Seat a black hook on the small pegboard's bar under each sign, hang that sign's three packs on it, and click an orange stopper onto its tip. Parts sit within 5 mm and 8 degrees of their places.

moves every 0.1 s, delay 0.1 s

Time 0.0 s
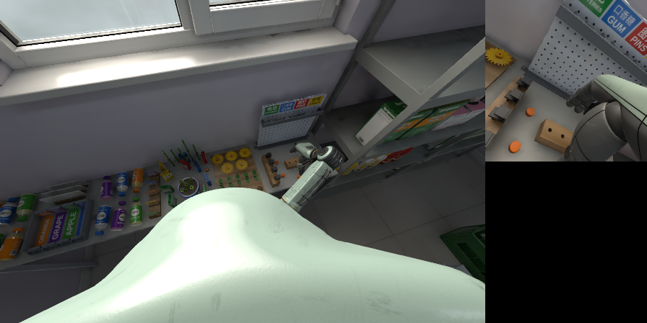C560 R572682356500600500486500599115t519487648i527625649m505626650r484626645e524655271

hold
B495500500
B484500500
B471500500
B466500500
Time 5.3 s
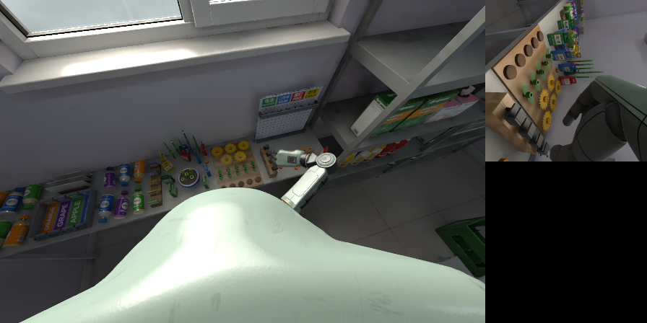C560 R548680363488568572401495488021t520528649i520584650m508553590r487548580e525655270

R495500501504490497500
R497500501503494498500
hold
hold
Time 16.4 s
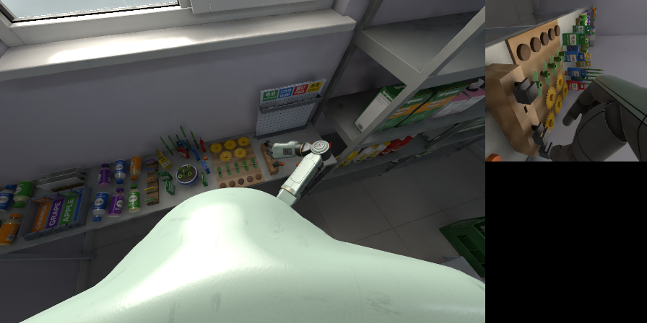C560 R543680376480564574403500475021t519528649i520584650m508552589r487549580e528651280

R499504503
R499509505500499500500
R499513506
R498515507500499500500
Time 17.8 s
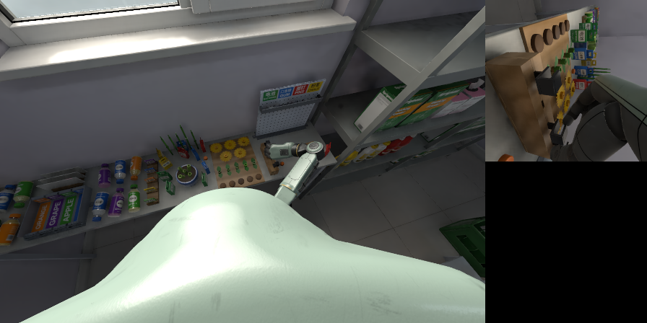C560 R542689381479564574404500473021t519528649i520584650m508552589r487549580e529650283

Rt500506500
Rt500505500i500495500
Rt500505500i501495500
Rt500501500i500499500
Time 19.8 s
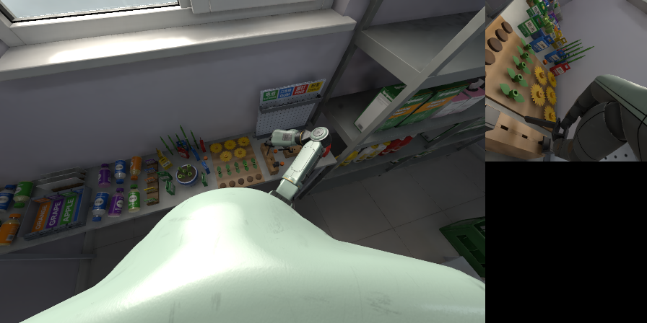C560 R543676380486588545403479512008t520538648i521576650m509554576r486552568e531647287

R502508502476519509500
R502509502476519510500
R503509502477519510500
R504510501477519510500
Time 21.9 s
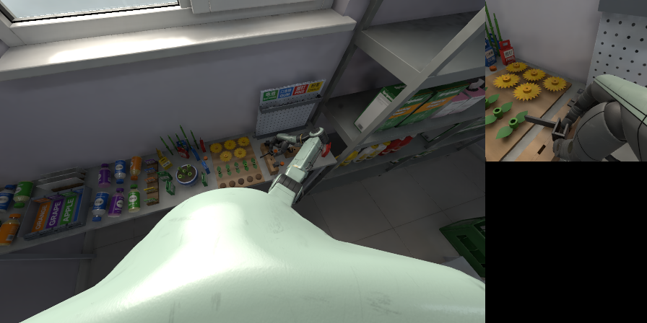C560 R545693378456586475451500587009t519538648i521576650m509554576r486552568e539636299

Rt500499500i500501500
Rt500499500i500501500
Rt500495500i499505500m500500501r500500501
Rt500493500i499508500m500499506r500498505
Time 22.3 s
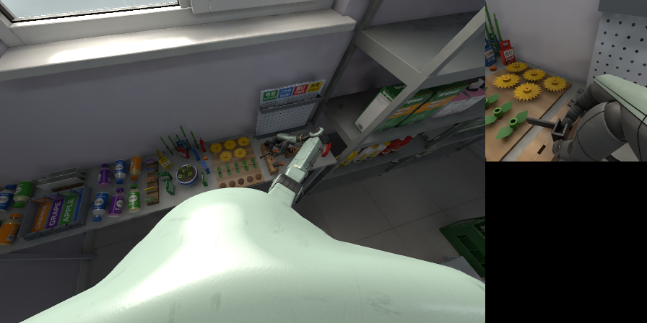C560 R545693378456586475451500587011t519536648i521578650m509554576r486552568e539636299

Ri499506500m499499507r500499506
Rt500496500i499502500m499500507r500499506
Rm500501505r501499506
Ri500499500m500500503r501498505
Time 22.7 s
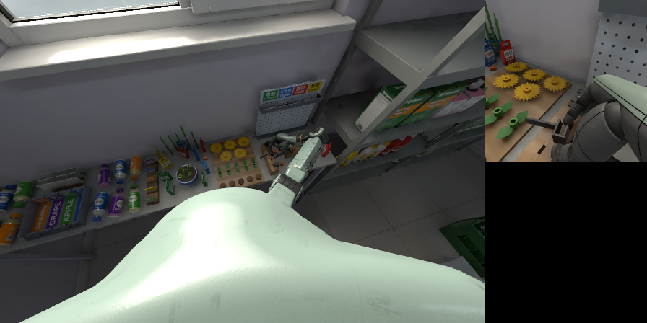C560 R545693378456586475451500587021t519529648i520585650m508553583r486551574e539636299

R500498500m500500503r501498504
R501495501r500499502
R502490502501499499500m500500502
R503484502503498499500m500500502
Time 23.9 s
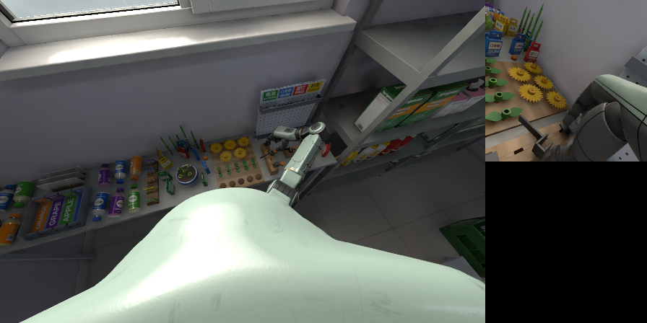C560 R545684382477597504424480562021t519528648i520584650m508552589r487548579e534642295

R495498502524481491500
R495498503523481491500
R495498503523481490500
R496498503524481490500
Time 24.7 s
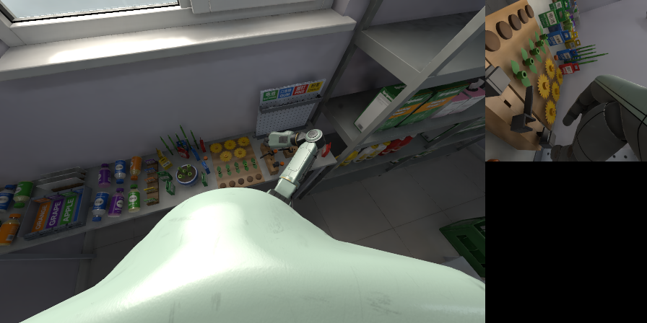C560 R541681387485575565401490489021t519528648i520584650m508552589r487548579e529647288

R499500502510492496500
hold
hold
hold
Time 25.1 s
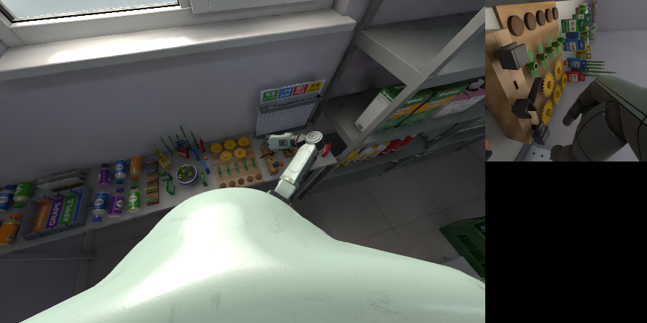C560 R540680388481564574403500475021t519528648i520584650m508552589r487548579e529647288

R499504502500499500500
R499509504
R499513506500499500500
R499515507
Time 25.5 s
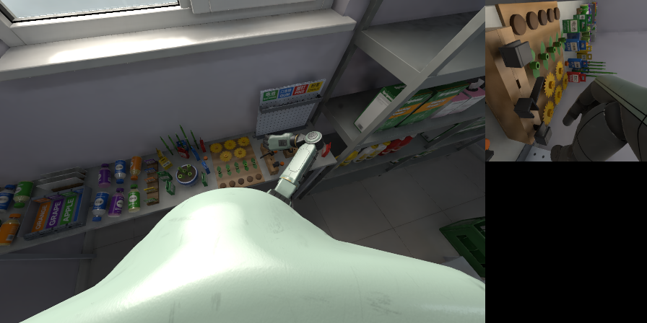C560 R540682389480564574403500474021t519528648i520584650m508552589r487548579e530647289

R498514506
R498512505
R499508504
R499505502
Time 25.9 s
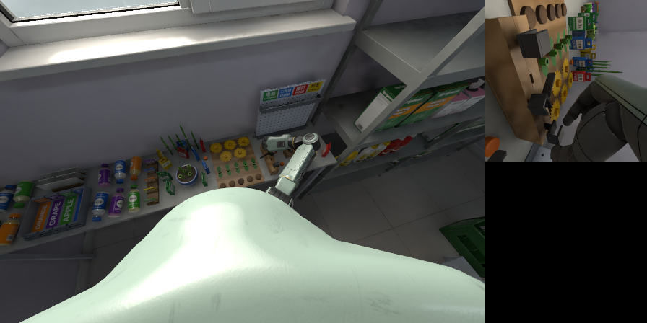C560 R539688392480564574404500474021t519528648i520584650m508552589r487548579e530645291

hold
hold
hold
Rt500503500i500497500
Rt501506500i501493500
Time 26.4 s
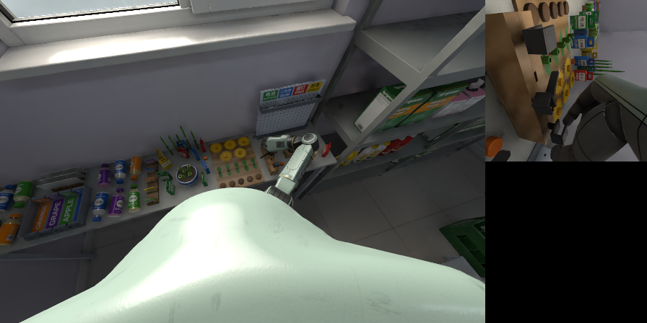C560 R539689393480564574404500474021t519529648i520584650m508552589r487548579e530645291

Rt500509500i500495500
Rt500503500i500495500
Rt500503500i501495500
Rt500499500i500499500
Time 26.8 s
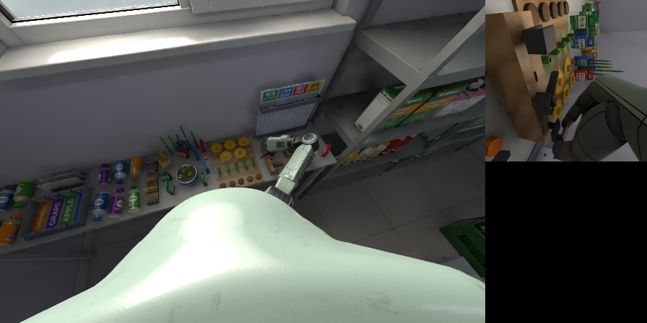C560 R539689393480564574404500474011t519535648i520578650m508552589r487548579e530645291

Rt501504499i501496499m500500498r500500499
Rt501507498i501494498m500500496r500500496
R500498500
R500493500t500506499i500494499m500500496r500500496
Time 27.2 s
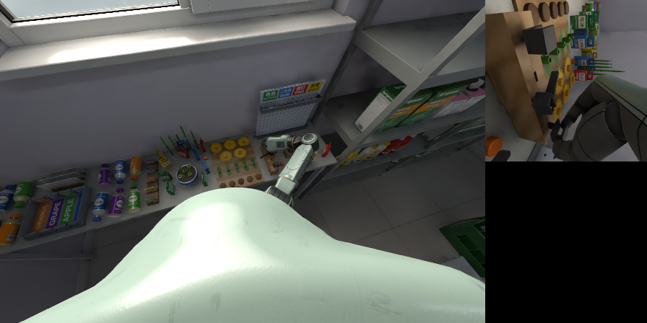C560 R539689393480564574404500474008t520537648i521575650m508552587r487548577e530645291

R500486500m500500496r500500497
R500477500m500500496r500500497
R500470500t501507499i501493498m500500496r500501497
R500467500
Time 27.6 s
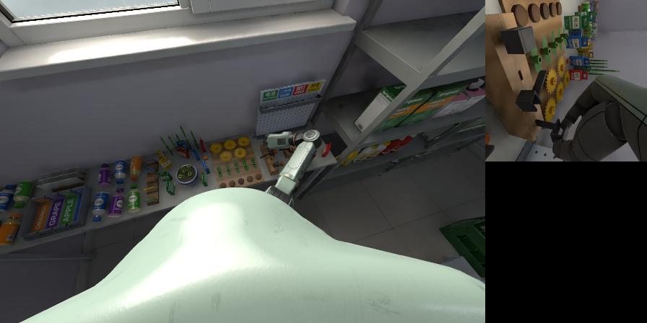C560 R539682393480564574403500474008t519537648i521575650m508553582r487548573e530645291

R500473501495503502500m500500496r500501497
R500485502488509505500
R500496502482514508500m500501497r500501497
R500503502479517509500
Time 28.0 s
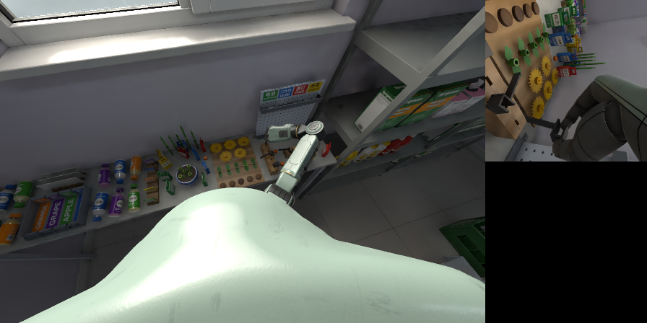C560 R539672393483572567402493483008t520537649i521575650m508553578r487550569e531644293

R500506503477518510500
R500508503476519510500t500508498m500501499r500501499
R501508503476519510500
R502508503476519510500
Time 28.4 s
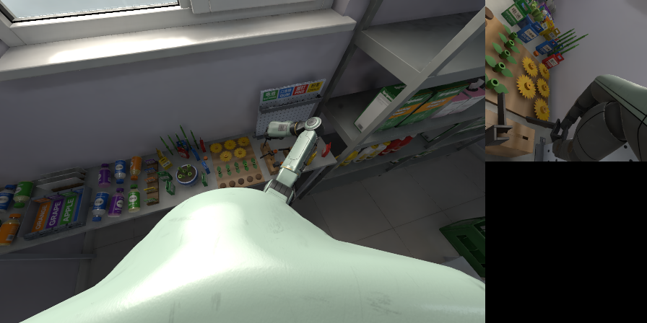C560 R539676393486590542404478517009t519537649i521575650m508554576r487551568e532642296

R503508503476519509500
R502509502476519509500
R502509503477520509500
R503510503477520509500
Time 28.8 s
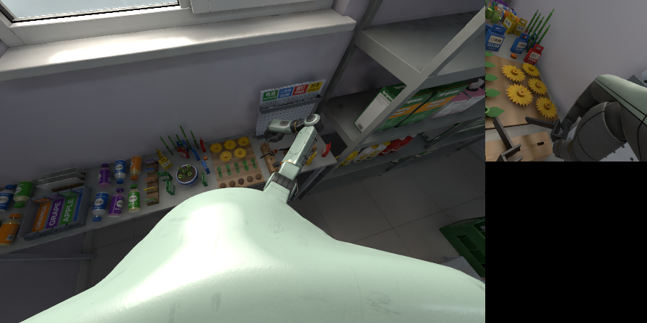C560 R540680393481597515415476548009t519537649i521575650m508554576r487551567e534637301

R503510503476519510500
R503510503477519510500
R503511502479517508500
R503512501483514506500
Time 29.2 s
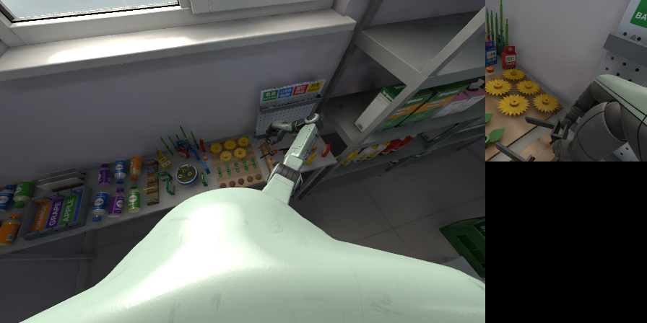C560 R541685393464592484440490579009t519537649i521575650m508554576r487551567e537631307

R502512501488510504500
R501514500493506502500
R500513500
R500510500500500500500
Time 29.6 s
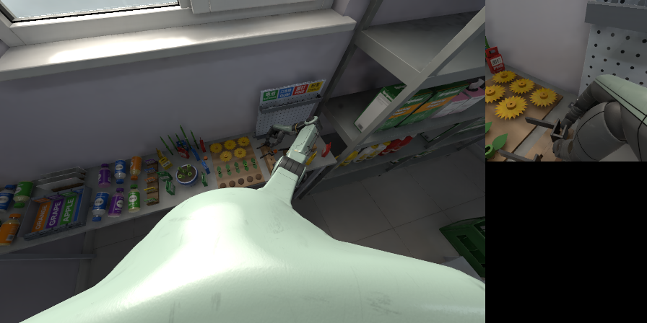C560 R541691392456586474451501587009t519537649i521575650m508554576r487551567e540625311

R500507500
hold
hold
hold
hold
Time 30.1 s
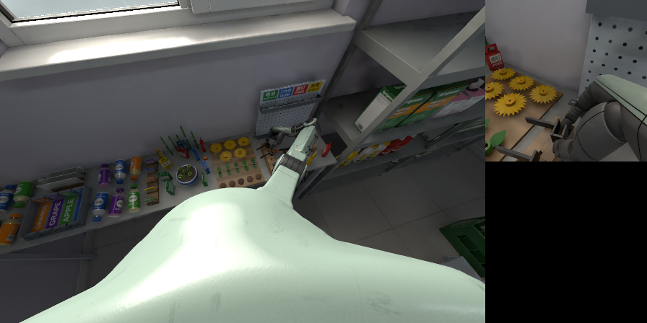C560 R541693393456586475451501587009t519537649i521575650m508554576r487551567e541624313

Rt501504499i501497499
Rt499500500i500499500
Rt500499500i500501500
Rt500499500
Ri500501500
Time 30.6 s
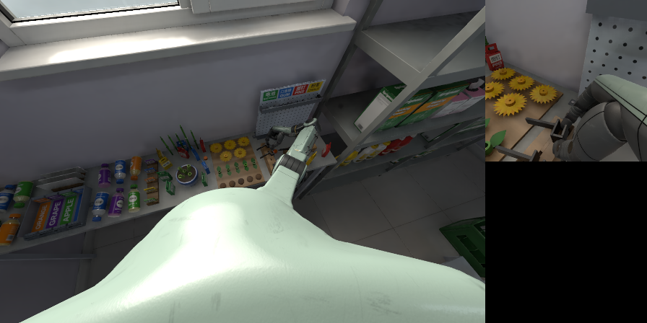C560 R541693393457586475451501587011t519536649i521576650m508554576r487551567e541624312

Rt500499500
Rt500495500i499505500m500500501r500500501
Rt501493500i499507500m500501504r500498506
Rm500498508
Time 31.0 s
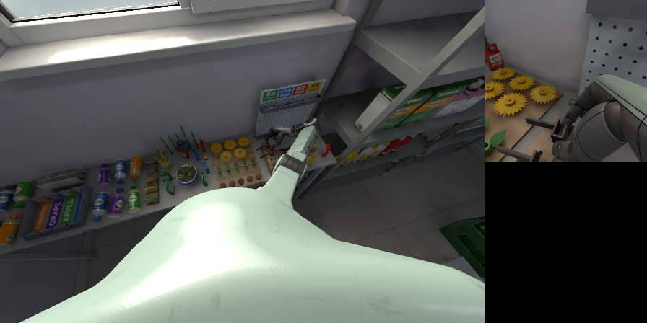C560 R541693393457586475451501587013t519534649i521578650m508554576r487551567e541624312

Rm500499506r500499506
Rt500499500m500498507r500499506
Rm499499506r500499506
R500498500
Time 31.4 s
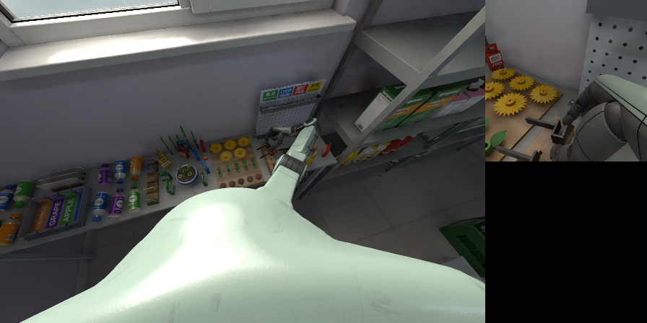C560 R541693393457586475451501587021t520528649i520584650m508553584r487549575e541624312

R501495501
R503490501500502500500m500501502
R505484499500504500500
R505484496499507499500
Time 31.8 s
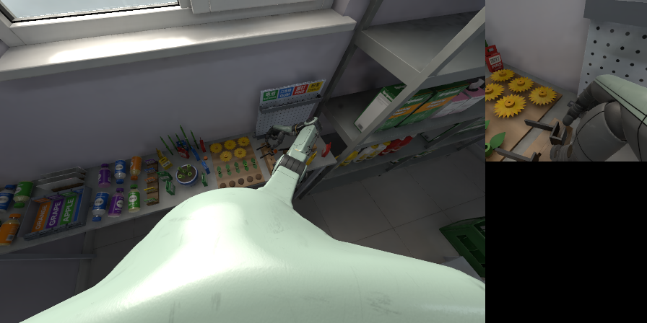C560 R542691393456587475452501588021t520528649i520584650m508552588r487548579e541625312

R504488493499510498500
R503491490499513498500
R503493488499515498500
R503495486499517498500
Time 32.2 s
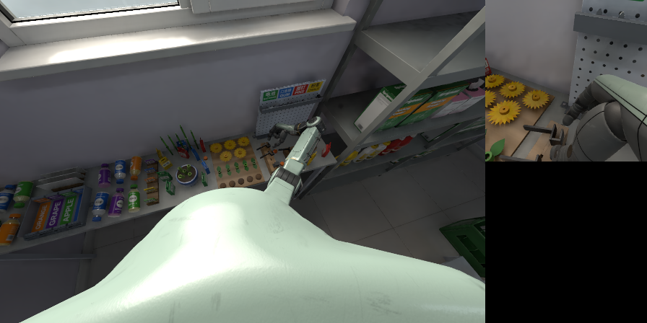C560 R544685391456588481465503594022t520528649i520584650m508553589r487548579e537635303

R503496485499519498500
R503496483498520497500
R503496482498522497500
R503496481499524497500
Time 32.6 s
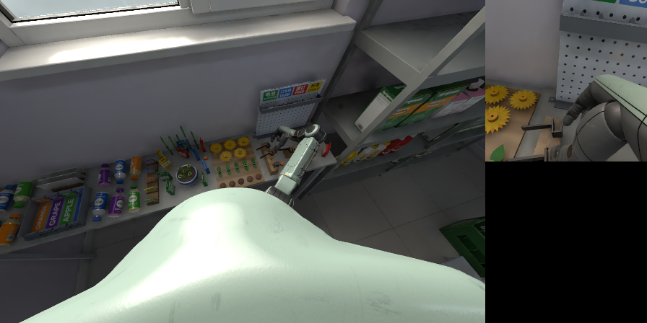C560 R545683384455589492493505600022t520528649i520584650m508553589r487548579e529647289

R503496479498526496500
R504495477498528495500
R504494477498530495500
R503495477497530495500
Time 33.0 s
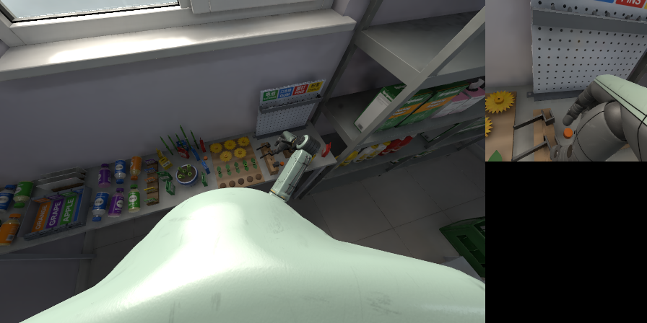C560 R547681376461592508534506594022t520528649i520584650m508553589r487548579e518656274

R502495478497530495500
R502496478498530495500
R501497478498530495500
R498499478497530495500
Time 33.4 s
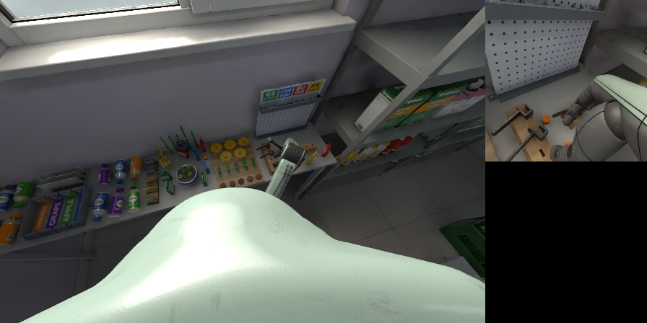C560 R549678366474594521573505568022t520528649i520584650m508553589r487548579e508660262

R496501479497529495500
R495502484497523496500
R495502489498516497500
R497502495498509499500
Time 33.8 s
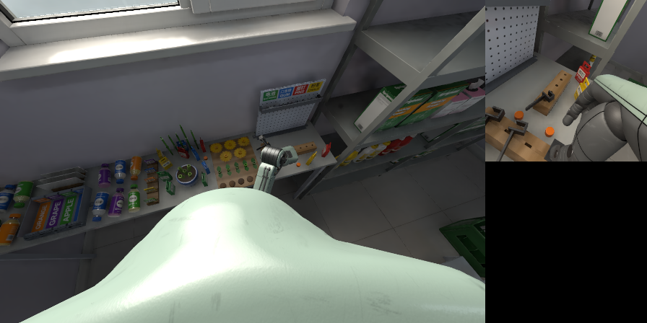C560 R549678357491596526595501532022t520528649i520584650m508553589r487548579e502661255

R499502499
R500501500499500500500
hold
R500501501
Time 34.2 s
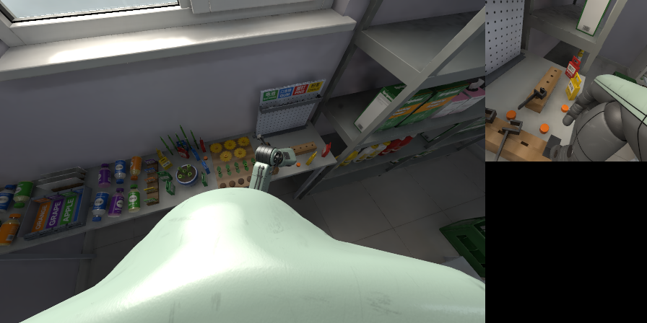C560 R548678356494597525597500524022t520528649i520584650m508553589r487548579e501661255

R500506501
R500510501
R500514501
R500517501
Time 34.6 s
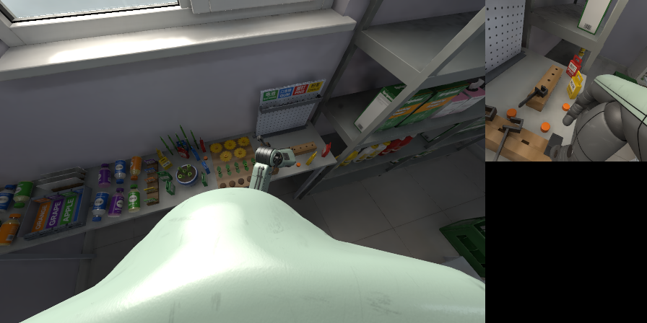C560 R548681356494597525597500525022t520528649i520584650m508553589r487548579e501661255

R500517501
R499513501
R499509501
R500506501
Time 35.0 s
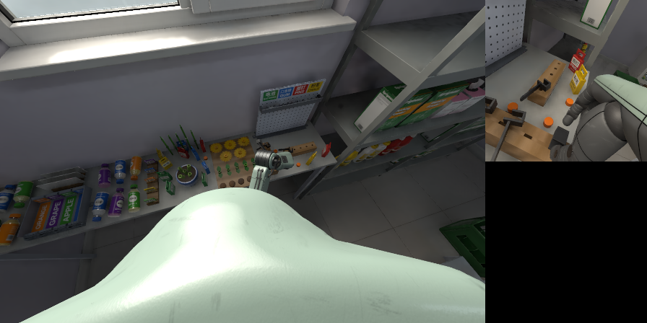C560 R548688357494597525597500525022t520528649i520584650m508553589r487548579e501661253

hold
hold
hold
Rt500504500i500496500
Rt500505500i500495500
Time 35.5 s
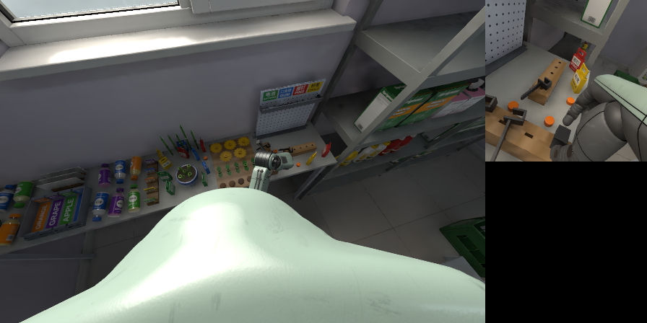C560 R548689357494597525597500525021t520528649i520584650m508553589r487548579e501661252

Rt500505500i500495500
Rt500504500i501494500
Rt500504500i501494500
Rt500504500
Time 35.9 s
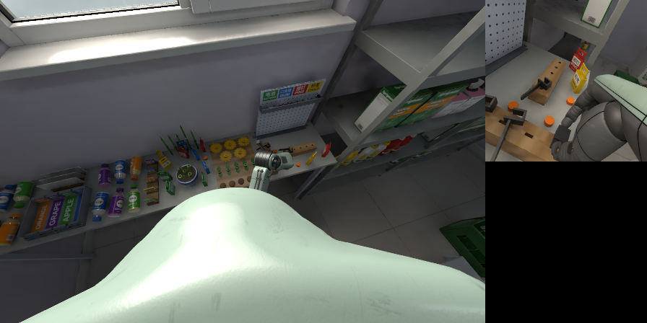C560 R548689357494597525597500525012t520534649i521578650m508553590r487548579e501661252

Rt500502499i500497499
Rt500506498i500494498m500500497r500500498
Rt500507498i501493498m500500496r500500496
hold
R500498500m500500496r500500496
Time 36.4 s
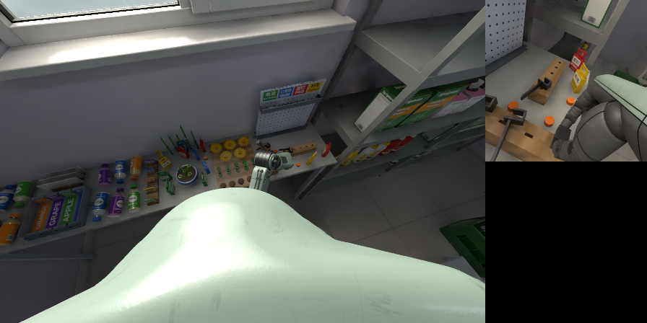C560 R548689357494597525597500525009t520536648i521575650m508553587r487548576e501661252

R500494500m500500496r500500497
R500486500m500500496r500500497
R500477500m500500496r500501497
R500470500
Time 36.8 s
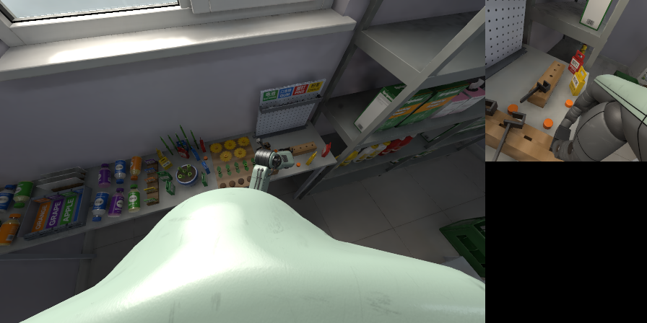C560 R548686357494597525597500525009t519536648i521575650m508553582r487548573e501661253

R500467500m500500497r500501497
R498473501497496496500m500500497r500501497
R496486503492491490500
R494498504488487485500t501507498m500501497r500501498
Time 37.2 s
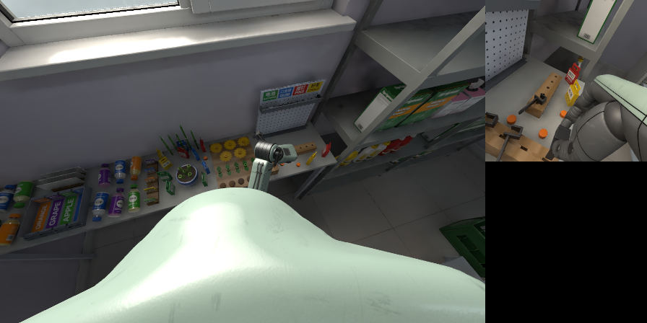C560 R548672357497598522596496529009t519536648i521575650m508553578r487550569e502661258

R493506504485483482500
R493509503484481480500
R493511503484481480500
R492512503484481480500
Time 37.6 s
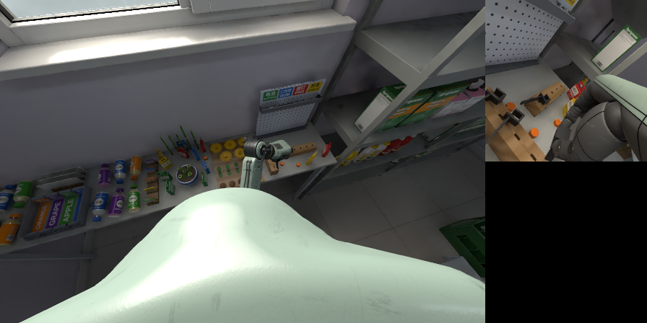C560 R546675357522597501581481555009t520537648i521575650m508554576r487551567e501661259

R492512502485481480500
R492512502485481480500
R492513502484481479500
R493513501484481480500
